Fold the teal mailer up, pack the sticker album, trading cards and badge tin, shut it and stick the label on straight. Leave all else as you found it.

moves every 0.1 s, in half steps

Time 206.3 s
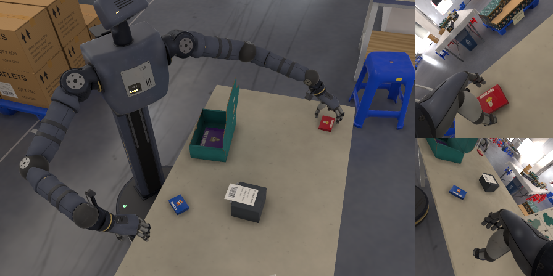C545 R416782419500600500595500532059t515510624i521584626m504584625r488585621l473587609e336736459 L618804574500600500409500541079t515501624i524406626m506406625r490460566l479461559e528738622

L500516502
L500530502
L500536500500498500500
L502534500
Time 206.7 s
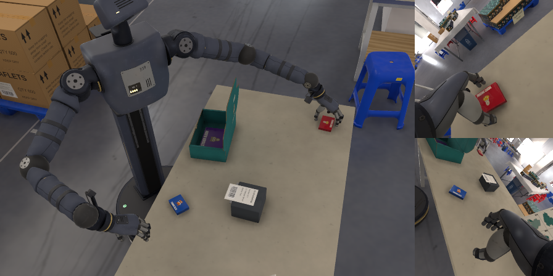C545 R416782419500600500595500532059t515510624i521584626m504584625r488585621l473587609e336736459 L618808575500600500409500541079t515501624i524406626m506406625r490460566l479461559e527741620

L500522500
hold
hold
Lt500495500i500503500m500505500
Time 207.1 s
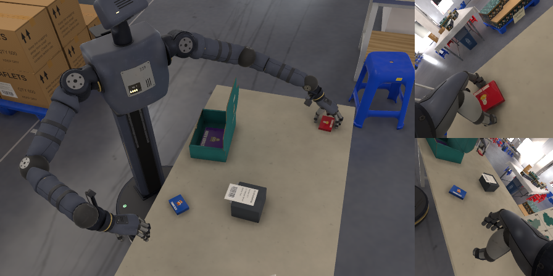C545 R416782419500600500595500532059t515510624i521584626m504584625r488585621l473587609e336736459 L618812575500600500409500540079t515501624i524406626m506406625r490460566l479461559e527743618

Lt500488500i500511500m500512500
Lt500488500i500511500m500512500
Lt500488500i500511500m500512500
Lt500495500i500507500m500506500
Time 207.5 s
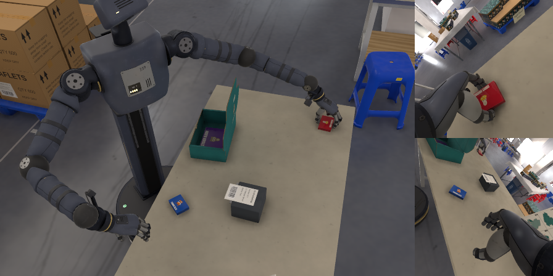C545 R416782419500600500595500532059t515510624i521584626m504584625r488585621l473587609e336736459 L618812575500600500409500540057t515489624i524417626m506418625r490460566l479461559e527743618

Lt500496500i500501500m500502500
Lt500492500i500501500m500503500r500500497l500500498
Lt500488499i500502500m500504499
Lr500500497l500500497
Lt501488499i499506500m500507499r500500497
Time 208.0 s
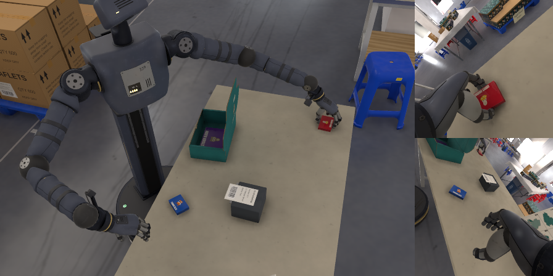C545 R416782419500600500595500532059t515510624i521584626m504584625r488585621l473587609e336736459 L618812575500600500409500540054t515487624i524418626m506418625r490460563l479461557e527743618

Li499506499m500508499r500500497l501500498
Lr500500497l501499498
Lr500500497l501499498
L500500500
R500490500e500492500 L500492500t500488499r500499497l500500498e500490500
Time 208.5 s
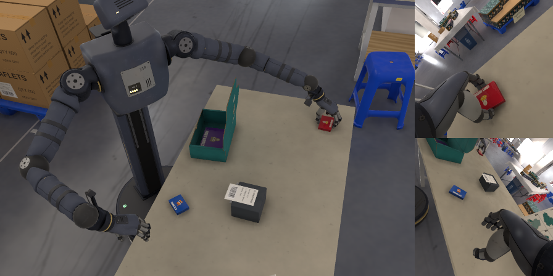C545 R416782419500600500595500532059t515510624i521584626m504584625r488585621l473587609e336736459 L618812575500600500409500540054t515487625i523419625m506419625r490460559l479460554e527743618

R500476500e500476500 L500476500e500476500
R500460500e500460500 L502458500i500505500l500500498e500460500
R498450502e500454500 L500448502e502452502
R498446502e498452500 L500444502r499499499l500499499e501450504
